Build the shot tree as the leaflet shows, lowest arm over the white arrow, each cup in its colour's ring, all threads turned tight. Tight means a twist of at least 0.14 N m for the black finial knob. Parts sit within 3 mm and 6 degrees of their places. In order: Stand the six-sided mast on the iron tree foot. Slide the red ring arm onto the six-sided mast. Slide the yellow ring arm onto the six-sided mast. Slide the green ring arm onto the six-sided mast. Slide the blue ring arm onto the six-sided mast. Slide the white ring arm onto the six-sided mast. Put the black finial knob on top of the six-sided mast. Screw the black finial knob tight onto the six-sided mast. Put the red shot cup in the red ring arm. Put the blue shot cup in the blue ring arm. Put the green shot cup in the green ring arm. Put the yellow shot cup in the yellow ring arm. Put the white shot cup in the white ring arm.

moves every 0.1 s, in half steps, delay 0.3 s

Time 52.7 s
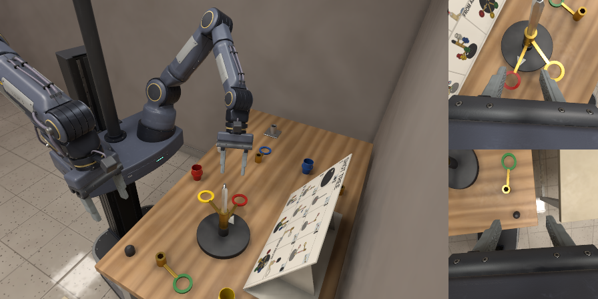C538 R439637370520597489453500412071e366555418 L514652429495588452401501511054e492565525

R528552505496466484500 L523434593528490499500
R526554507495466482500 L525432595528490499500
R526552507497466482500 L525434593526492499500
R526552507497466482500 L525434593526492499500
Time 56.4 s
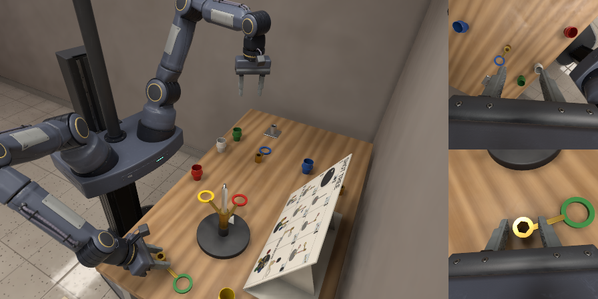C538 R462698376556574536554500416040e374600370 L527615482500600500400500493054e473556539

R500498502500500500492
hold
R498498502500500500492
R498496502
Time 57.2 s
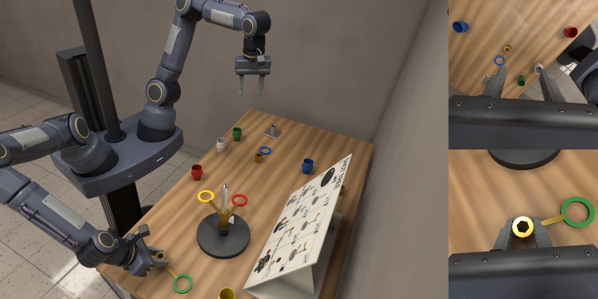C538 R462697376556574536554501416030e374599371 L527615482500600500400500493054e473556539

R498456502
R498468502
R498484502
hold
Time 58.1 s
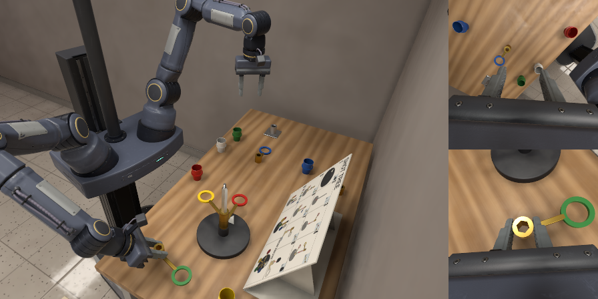C538 R462686376557574536553501415030e373592374 L527615482500600500400500493054e473556539

R528408513500534498500
R528402511500538500500
R528400511500538500500
R528400511500538500500
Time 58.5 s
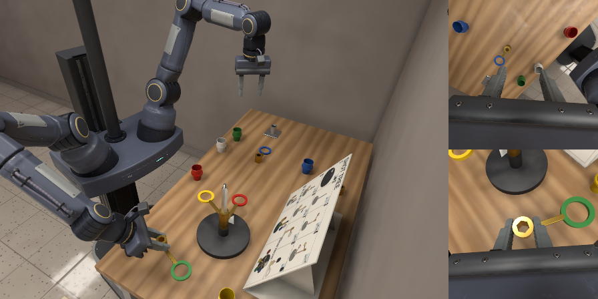C538 R467672378563574523534500406030e372579383 L527615482500600500400500493054e473556539

R528400511500540498500
R528402511500540500500
R528414511500540500500
R528434511500538500500
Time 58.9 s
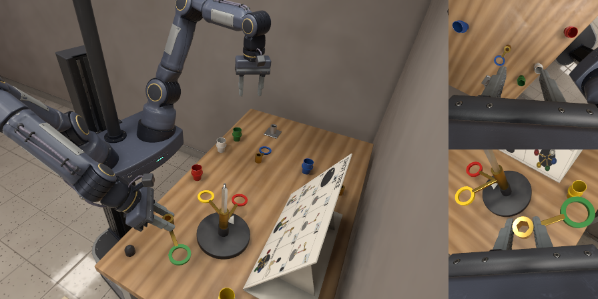C538 R472654379566575507511500401030e373564400 L527615482500600500400500493054e473556539

R526458511500540498500
R526476511500540500500
R526490513500540500500
R526496513500540500500
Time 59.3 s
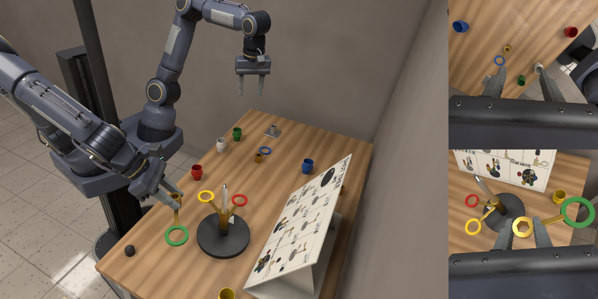C538 R478638381566575488483500402030e376556414 L527615482500600500400500493054e473556539

R524498513500540498500
R524498511500540498500
R522498511500540500500
R522498513500540500500
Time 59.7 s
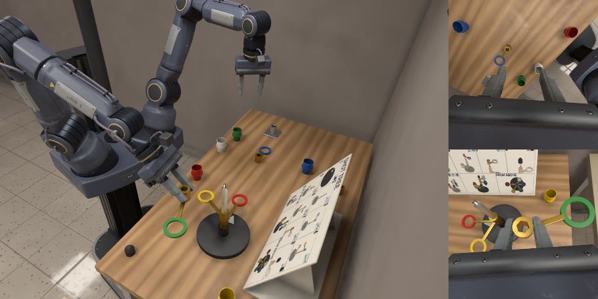C538 R484637384560575471456500410030e387553425 L527615482500600500400500493054e473556539

R522496513500540498500
R522498513498540498500
R520498513498540500500
R520498513500540500500
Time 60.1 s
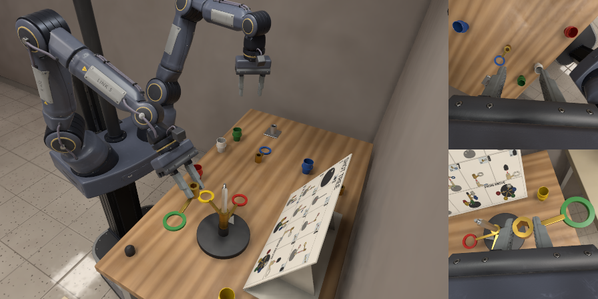C538 R489637386549575455432500426030e399553440 L527615482500600500400500493054e473556539

R520498513500540500500
R520500513500538500500
R520500513500538500500
R518500513500538500500
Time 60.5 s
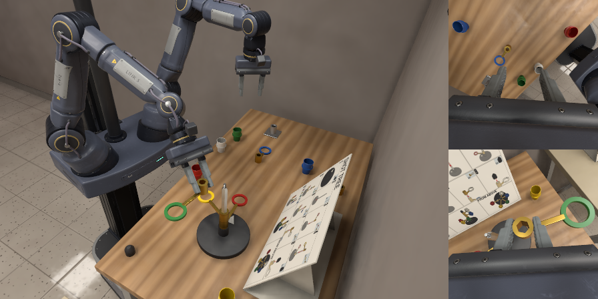C538 R494636389533574441412500452030e412557452 L527615483500600500400500493054e473556539

R518498515500540500500
R518498515500538500500
R520498515500538500500
R518500513500538500500
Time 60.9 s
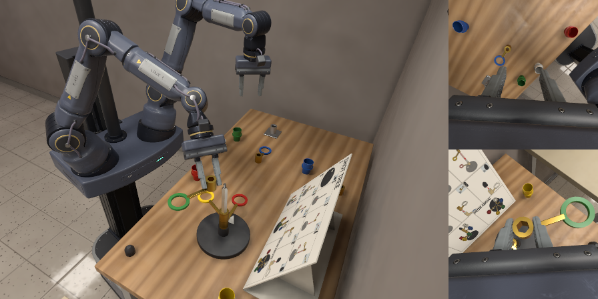C538 R498637392517574435403500474030e423564459 L527615483500600500400500493054e473556539

R518498515500538500500
R516498514500534500500
R512498510498526498500
R506500506498518500500
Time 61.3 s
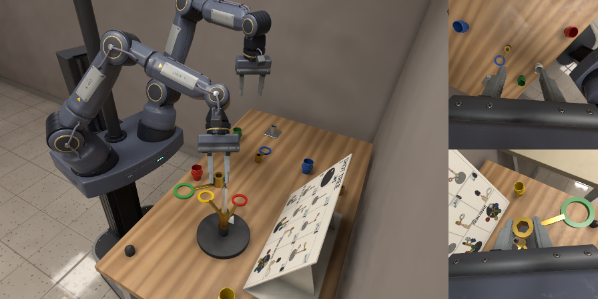C538 R503637395498574433400500502030e434574461 L527615483500600500400500493054e473556539

R500498504500510500500
R498498502
hold
hold
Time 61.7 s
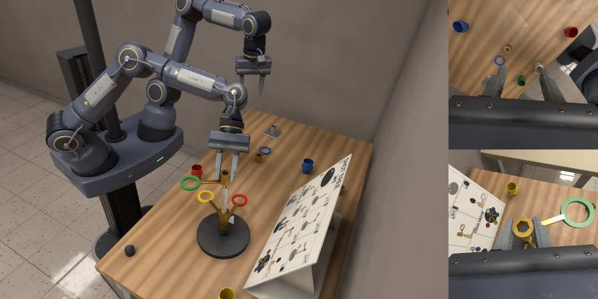C538 R506637397487574434402500519030e440580461 L527615483500600500400500493054e473556539

hold
hold
R496498498
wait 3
R496504504498500500500
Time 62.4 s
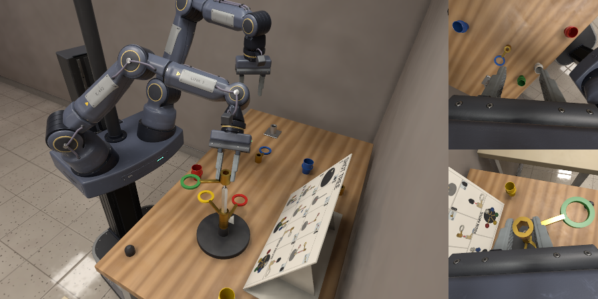C538 R506637397487574434402500520030e440580461 L527615483500600500400500493054e473556539

R496510506
R496516508496500500500
R496518506
R496518502
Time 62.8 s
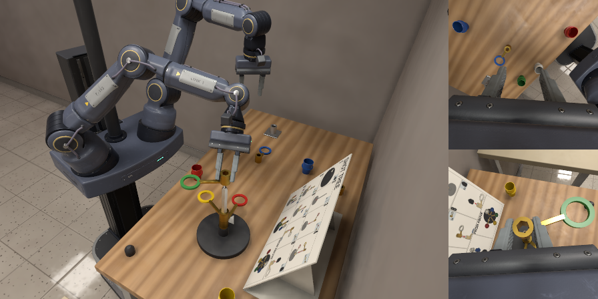C538 R506638398487573433402500520030e440580461 L527615483500600500400500493054e473556539

R496514500
R496508500
hold
hold
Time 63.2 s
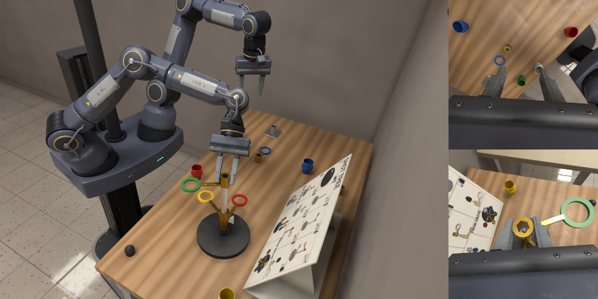C538 R506641398487573433402501520030e441581463 L527615483500600500400500493054e473556539

hold
R496504500
R496512500
R496522500
R498532498
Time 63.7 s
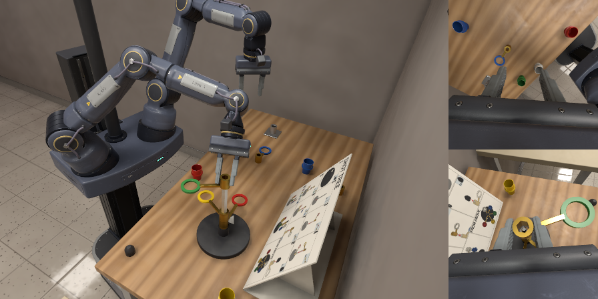C538 R506642399487573433402501520030e441581463 L527615483500600500400500493054e473556539

R498546498
R496558498502500500500
R496566496
R496566496
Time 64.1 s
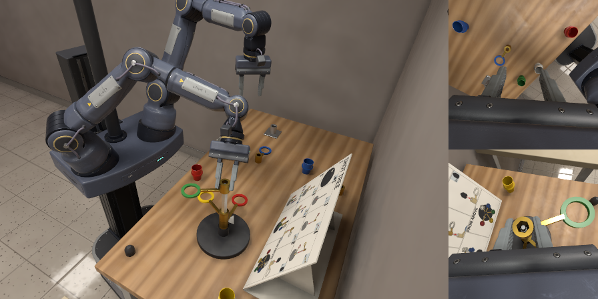C538 R506651398486573433402500520030e443584463 L527615483500600500400500493054e473556539

R496562496502500500500
R496554498
R498536498
R498520500
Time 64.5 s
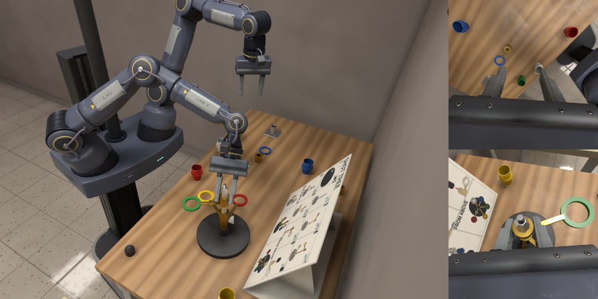C538 R505663398486573433402500520030e446589464 L527615483500600500400500493054e473556539

R496506500
R496502500502500500500
hold
hold
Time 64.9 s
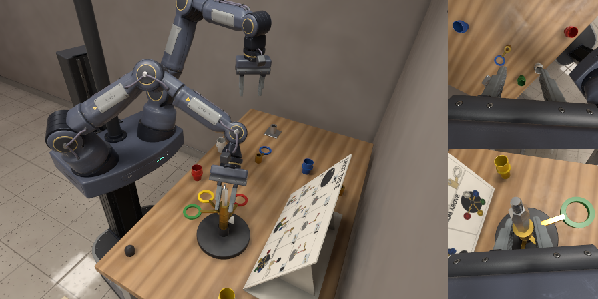C538 R506668397486573433402500520030e448591464 L527615483500600500400500493054e473556539

hold
R496500500500500500524
hold
hold
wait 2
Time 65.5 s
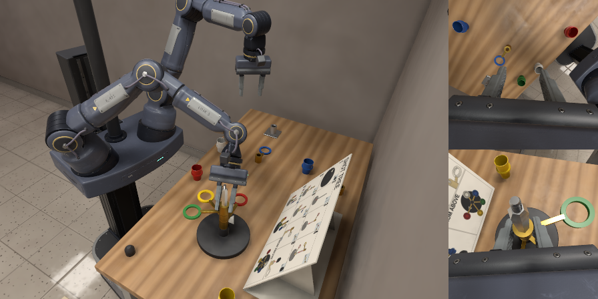C538 R506668397487574434402500520030e448591463 L527615483500600500400500493054e473556539

hold
hold
hold
R498494504 L498506500500502500500
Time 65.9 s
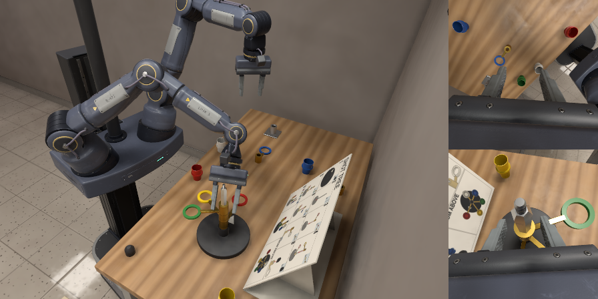C538 R505668397486574434402500520054e448591463 L527615483500600500400500493054e473556539

R500486512 L500520504500508500500
R503470522 L506540510500518500500
R503452528502500498500 L512560514500528500500
R503430530506500498500 L516578516500534500500
R503412522510500498500 L519586517500538500500
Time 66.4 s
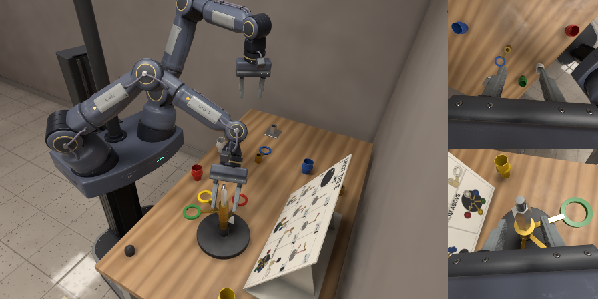C538 R506665400486574434402500520054e447590464 L529621484500600500400500502054e473556539

R500398512514500498500 L519590519500538500500
R498390506518500495500 L519590519500538498500
R498388504518500495500 L519588517500540498500
R498382502518500495500 L521592519500540500500
